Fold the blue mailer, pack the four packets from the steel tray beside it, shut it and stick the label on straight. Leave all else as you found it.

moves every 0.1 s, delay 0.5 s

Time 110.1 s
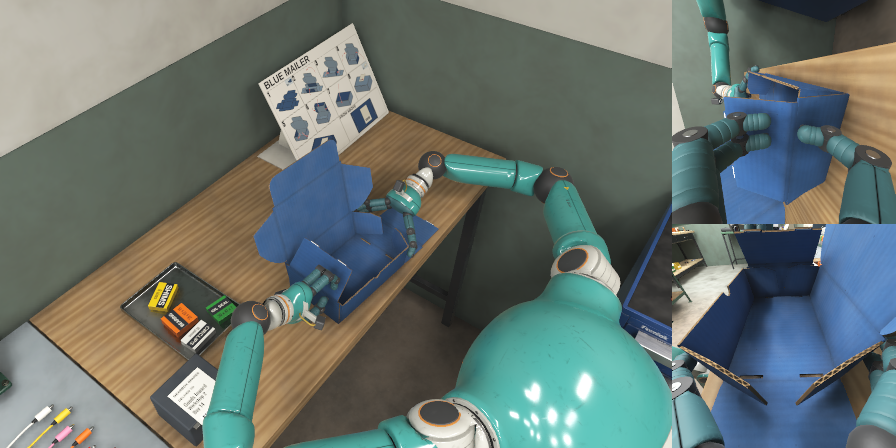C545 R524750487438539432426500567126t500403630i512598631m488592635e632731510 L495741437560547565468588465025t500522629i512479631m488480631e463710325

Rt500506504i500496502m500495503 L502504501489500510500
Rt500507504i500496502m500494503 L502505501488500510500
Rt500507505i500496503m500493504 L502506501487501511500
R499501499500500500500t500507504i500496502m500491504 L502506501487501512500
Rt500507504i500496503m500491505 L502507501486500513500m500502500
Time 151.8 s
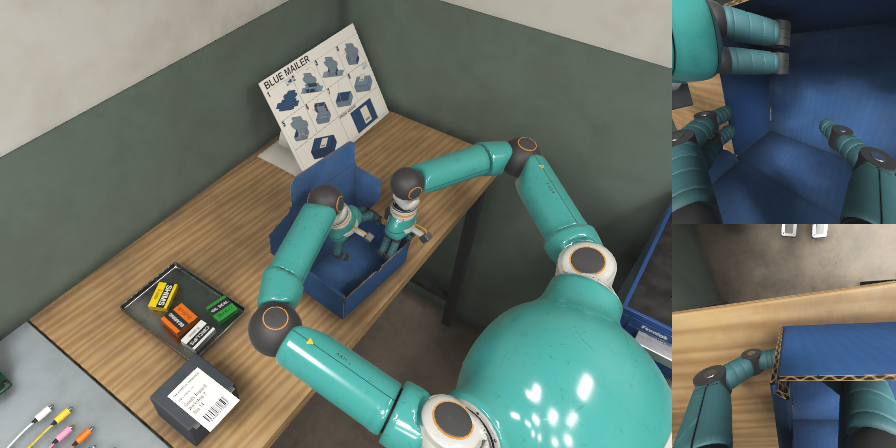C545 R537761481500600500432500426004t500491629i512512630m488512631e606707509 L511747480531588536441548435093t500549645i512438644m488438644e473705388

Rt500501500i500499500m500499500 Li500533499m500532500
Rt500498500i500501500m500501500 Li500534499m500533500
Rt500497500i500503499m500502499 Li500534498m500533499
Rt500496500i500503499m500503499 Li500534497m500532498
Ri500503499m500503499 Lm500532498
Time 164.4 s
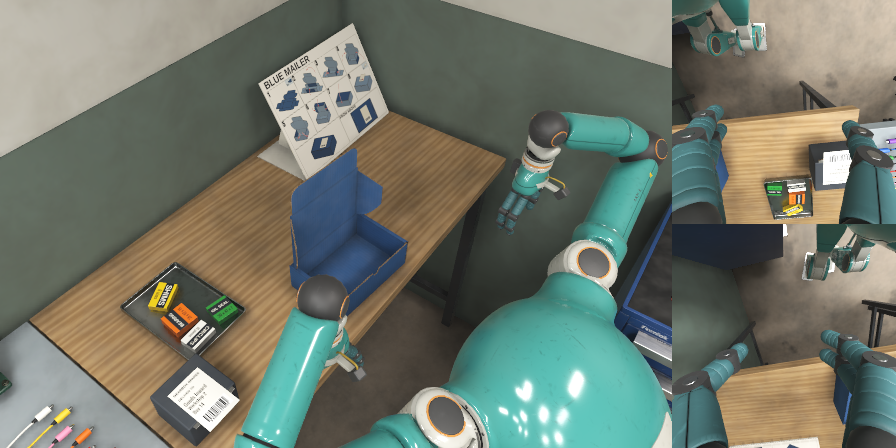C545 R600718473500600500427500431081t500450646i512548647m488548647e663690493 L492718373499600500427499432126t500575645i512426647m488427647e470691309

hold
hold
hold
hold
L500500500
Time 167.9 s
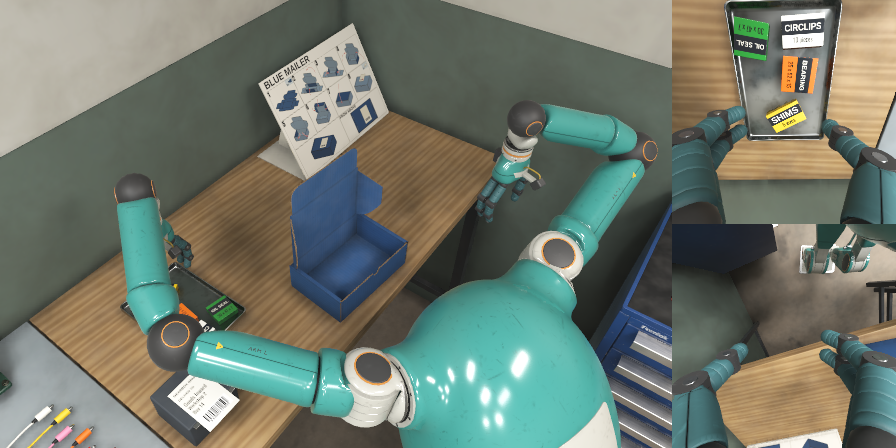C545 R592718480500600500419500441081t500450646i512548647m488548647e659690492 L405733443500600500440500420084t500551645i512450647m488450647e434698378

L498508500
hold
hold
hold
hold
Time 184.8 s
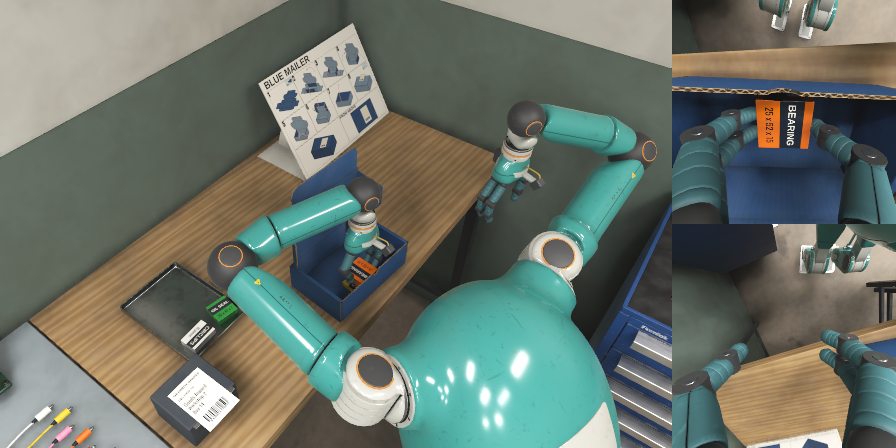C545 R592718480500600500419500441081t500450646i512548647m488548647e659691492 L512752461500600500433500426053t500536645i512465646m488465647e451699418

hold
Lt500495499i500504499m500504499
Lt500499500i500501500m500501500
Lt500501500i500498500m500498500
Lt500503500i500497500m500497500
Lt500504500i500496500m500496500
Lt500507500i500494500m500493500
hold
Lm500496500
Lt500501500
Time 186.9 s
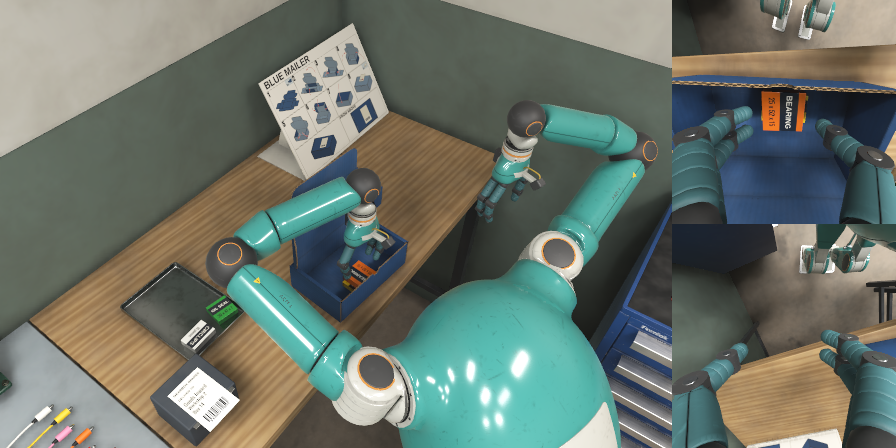C545 R592718480500600500419500441081t500450646i512548647m488548647e659690492 L512742460500600500433500426070t500544645i512457646m488457647e451695417

L467498460500492500500
L467499461499492500500
L466500466499489500500
L464502474499485500500
L462504485499481500500
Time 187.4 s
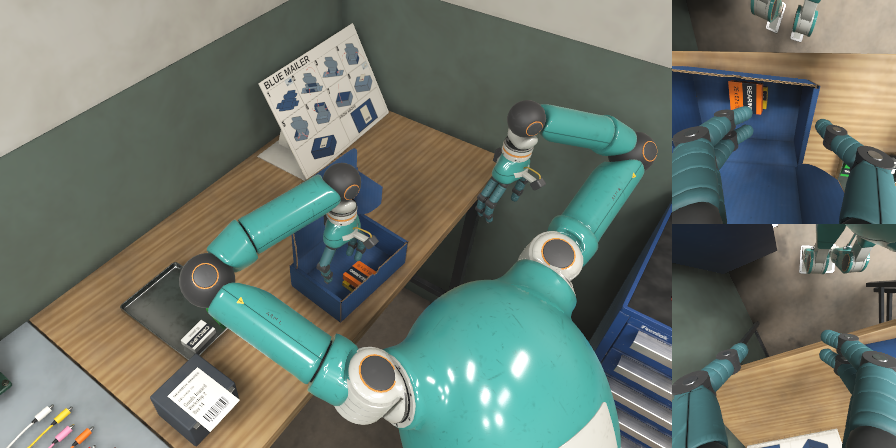C545 R592718480500600500419500441081t500450646i512548647m488548647e659691492 L499730444500600500439500421070t500544645i512457646m488457647e444688401

L460506495500477500500
L459507503500474501500
L459508509499472501500e500502487
L459509512500471501500
L459509512500470501500
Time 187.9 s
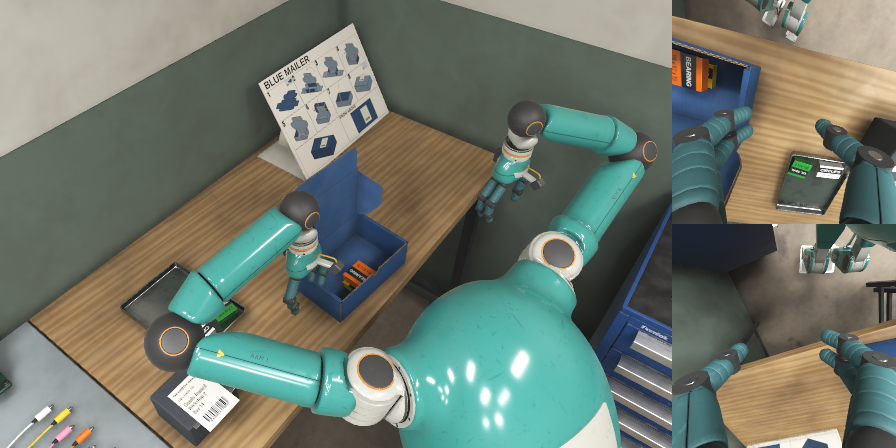C545 R592718480500600500419500441081t500450646i512548647m488548647e659690492 L479730426500600500461500408070t500544645i512457646m488457647e435691369

L458510511500470500500
L458509512500470500500
L458509512500470501500
L459510512500471501500
L465517509500475501500
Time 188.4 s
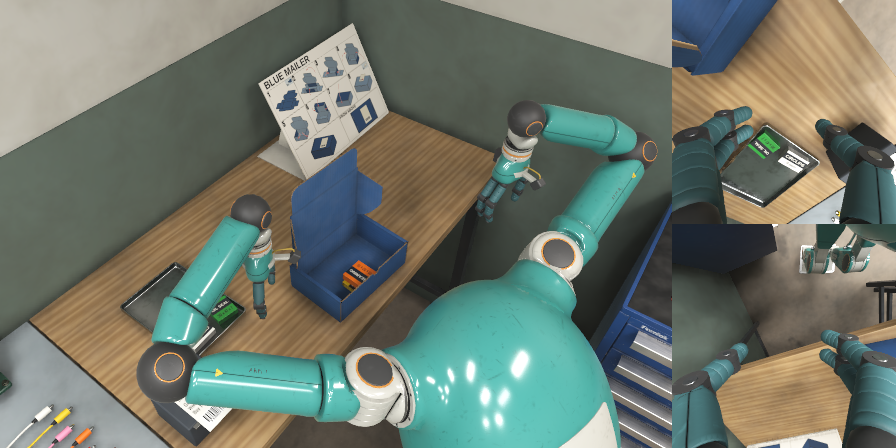C545 R592718480500600500419500441081t500450646i512548647m488548647e659690492 L456734430500600500513500401070t500544645i512457646m488457647e435694361

L475527507501482501500
L487526504501490501500
L495513502
hold
L501500500
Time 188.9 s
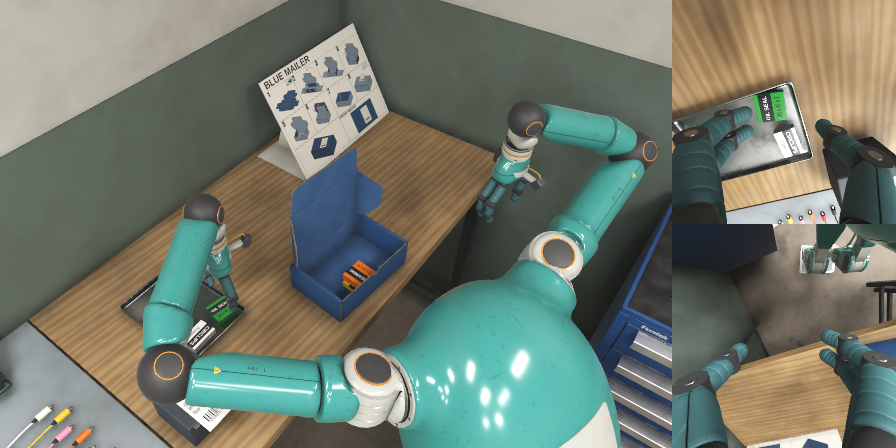C545 R592718480500600500419500441081t500450646i512548647m488548647e659690492 L436739435501600499559499419070t500544645i512457646m488457647e434696362

hold
L500502500t500499500i500501500m500501500
L501505501t500495500i500504500m500503500
L502509502t500497500
L502512502i500502500m500502500
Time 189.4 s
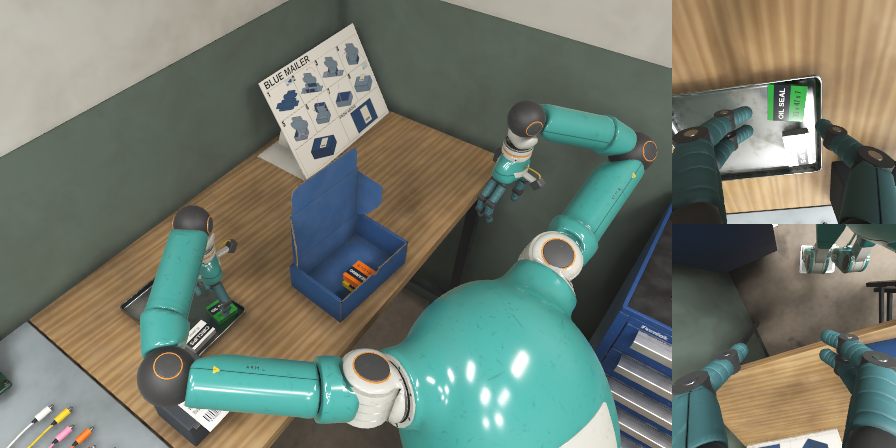C545 R592718480500600500419500441081t500450646i512548647m488548647e659690492 L431748437500600500569500427070t500544645i512457646m488457647e433699363

L501514502t500494500i500505500m500505500
L500517501t500498500i500501500m500501500e500500500
L500515500t500495500i500504500m500504500
Lt500502500i500499500m500500499
Lm500500499
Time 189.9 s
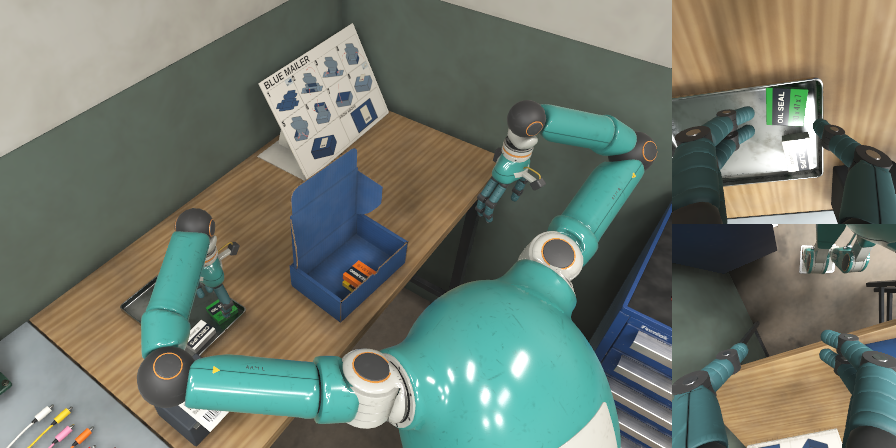C545 R592718480500600500419500441081t500450646i512548647m488548647e659690492 L431750437500600500568500427064t500541646i512460646m488459647e433700363

L500500500m500499500
Lt500501500
Lt500495500i500505500m500505500
Lm500505500
Lt500495500m500505500
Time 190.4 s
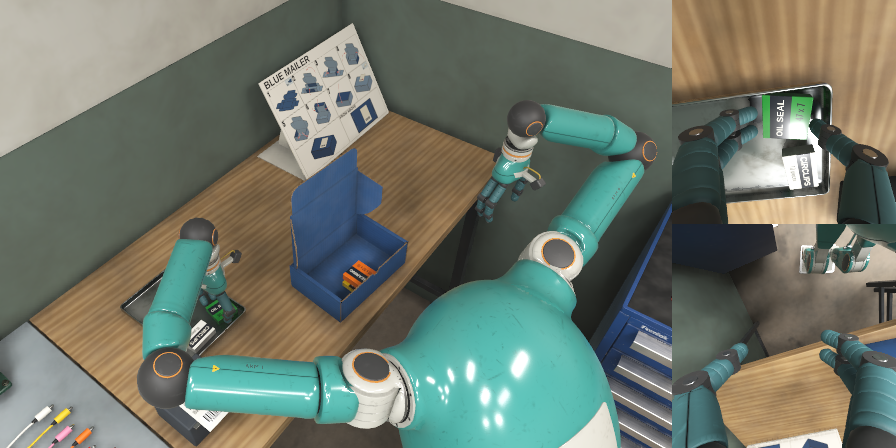C545 R592718480500600500419500441081t500450646i512548647m488548647e659690492 L432756437500600500568500427059t500539646i512462647m488462646e433701363

Lt500495500i500505500m500505500
Lt500495500i500505500m500505500
Lt500499500i500501500m500505500
Lt500497499i500502500m500501500
Lt500493498i500504499m500503499
Lt500490498i500506499m500505499
Li500507499m500506499
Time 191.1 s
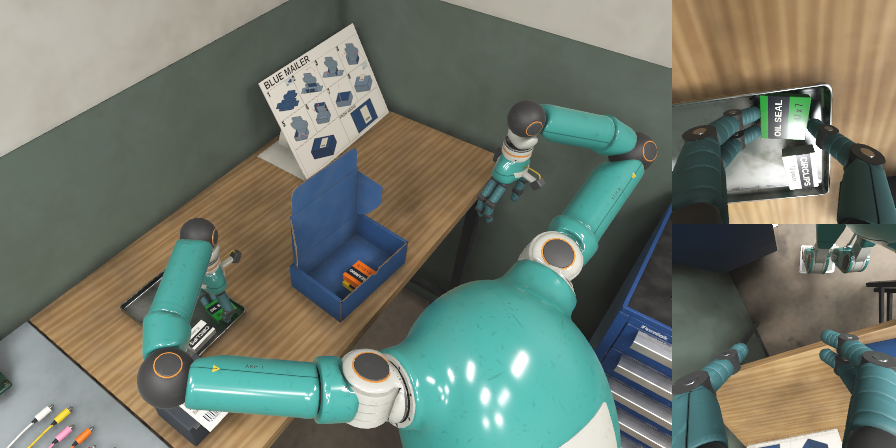C545 R592718480500600500419500441081t500450646i512548647m488548647e659690492 L432757437500600500568500427049t500534646i512467647m488467646e433701363

Lm500507499
Li500508499
hold
Lm500507499
hold
L500491500
L500476500
L503465499500502500500
L509462497499507500500
L519467494499514500500
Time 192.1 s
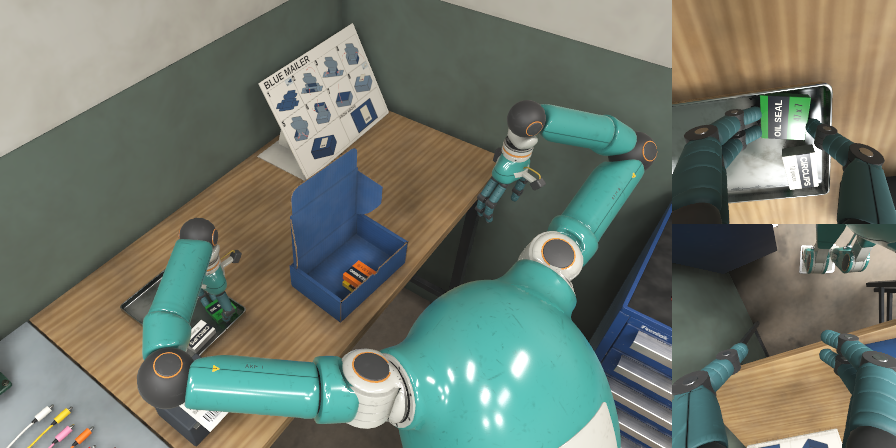C545 R592718480500600500419500441081t500450646i512548647m488548647e659690492 L432757437500600500568500427047t500532645i512468647m488468646e433701363

L531478491500522500500
L538486489500527500500
L541489488500530500500
L542491488500530499500
L543491487500531499500
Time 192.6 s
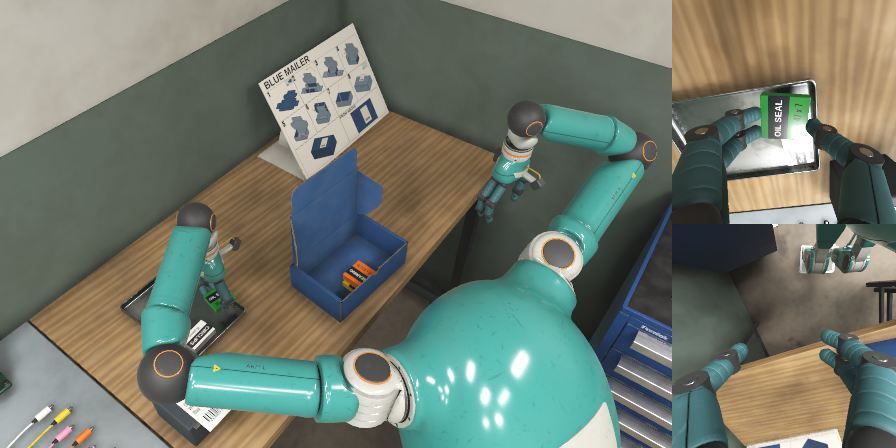C545 R592718480500600500419500441081t500450646i512548647m488548647e659690492 L434742437500600500563500422047t500532645i512468647m488468646e434697363

L542491488499530499500e502492504
L542491488499530500500
L541491490500529500500
L541492494500528499500
L540494501499525499500
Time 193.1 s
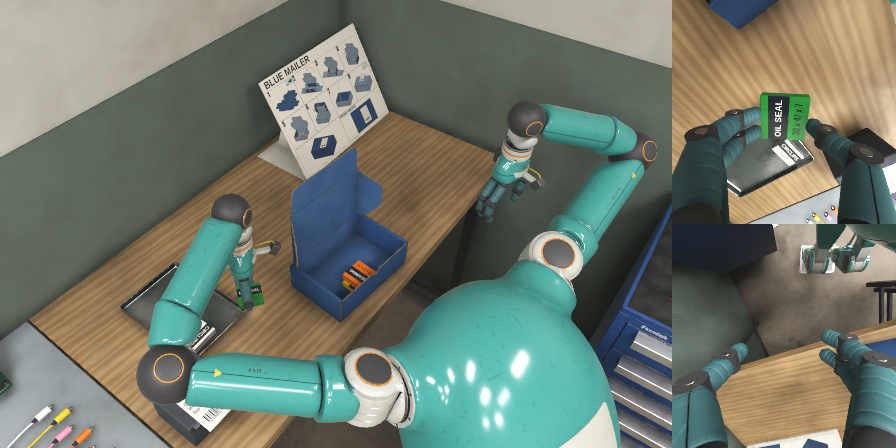C545 R592718480500600500419500441081t500450646i512548647m488548647e659690492 L453735431499600500521501402047t500532645i512468647m488468646e434695361

L538496511499520499500
L537497523500516499500
L536499533500512499500e513494554
L534501539500509500500e517494554
L533502541500508500500e521496553
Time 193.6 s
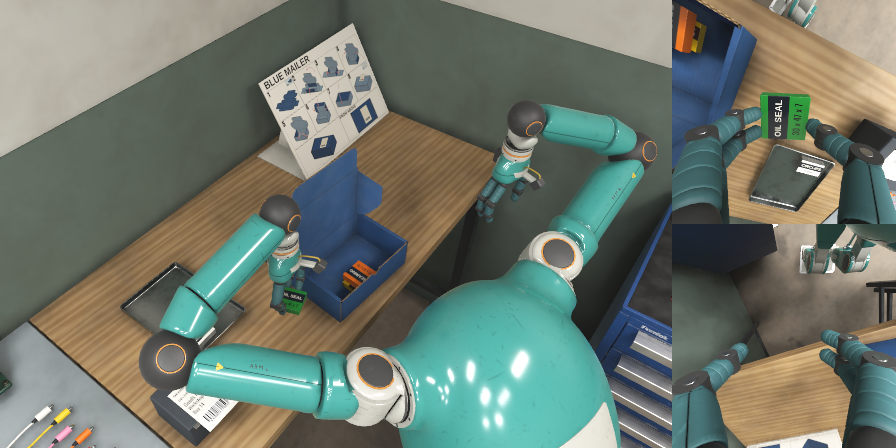C545 R592718480500600500419500441081t500450646i512548647m488548647e659690492 L478730426499600500462500407047t500532645i512468647m488468646e435690371

L530504542501508500500
L522507542502507501500
L510511542504505503500
L496516541506503505500
L487521538507501507500
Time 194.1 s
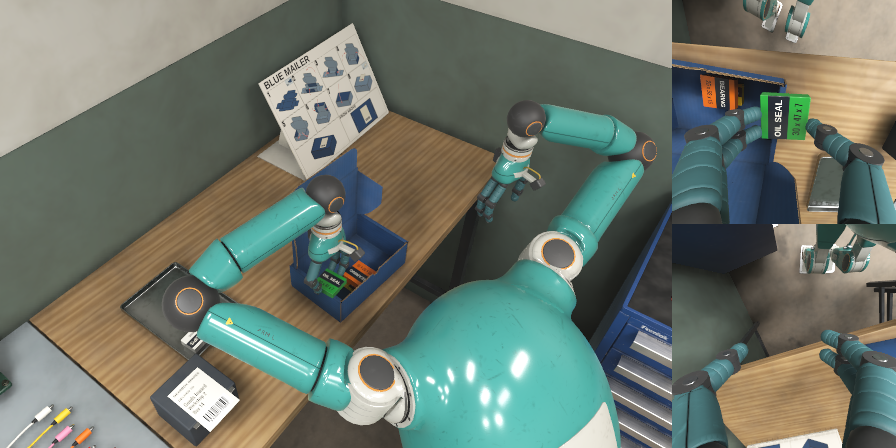C545 R592718480500600500419500441081t500450646i512548647m488548647e659690492 L497729442499600500440499420047t500532645i512468647m488468646e443688399

L483527534507500507500e503510509
L486534525506500505500
L492541513
L497539504
L499528500
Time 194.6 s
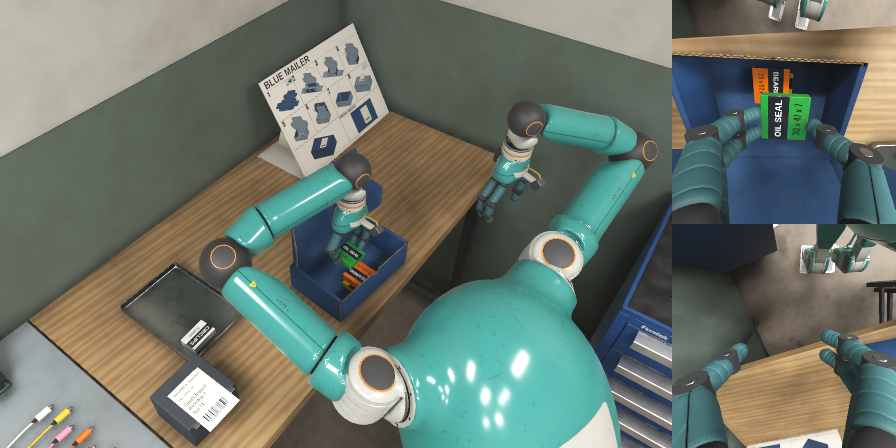C545 R592718480500600500419500441081t500450646i512548647m488548647e659690492 L504734462495600504433500426047t500532645i512468647m488468646e450690413

L500514499
hold
L500501500
hold
hold
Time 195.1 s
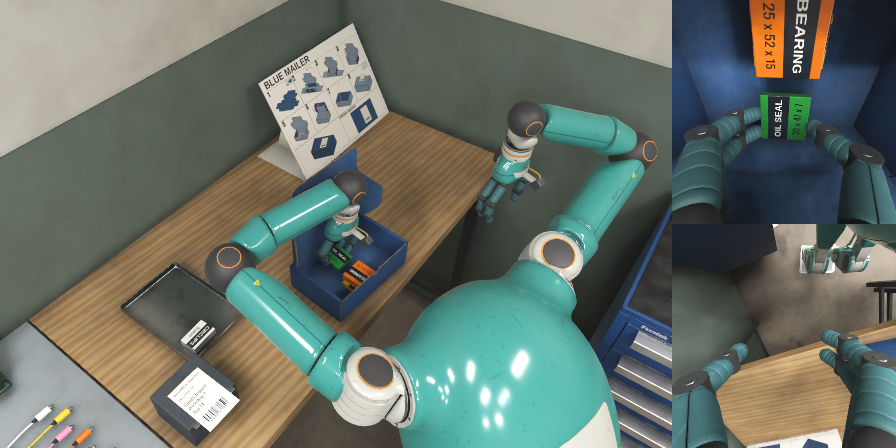C545 R592718480500600500419500441081t500450646i512548647m488548647e659690492 L498753474488599511433500426047t500532645i512468647m488468646e450699417

L500500500500500501500
Lt500493499i500505499m500505499
Lt500498500i500502500m500502500
Lt500501500i500499500m500499500
Lt500502500i500498500m500498500
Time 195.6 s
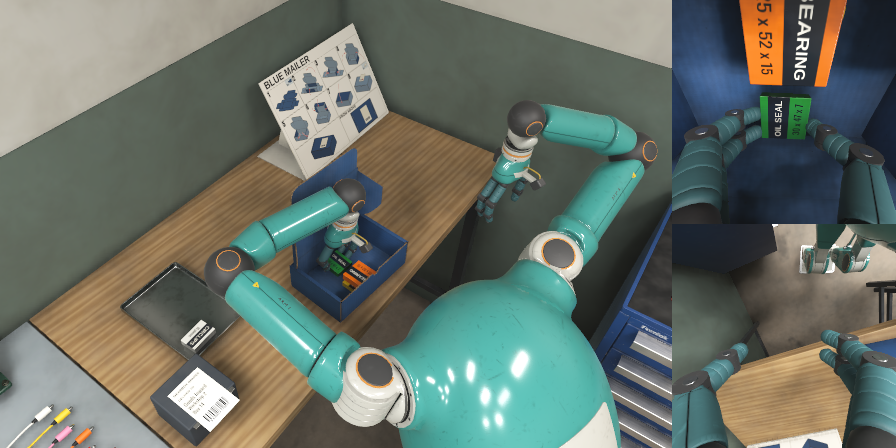C545 R592718480500600500419500441081t500450646i512548647m488548647e659690492 L498756474488599511433500426047t500533645i512468647m488468647e450701417

Lt500503500i500497500m500496500
Lt500504500i500496500m500496500
Lt500510500i500490500m500490500
hold
hold
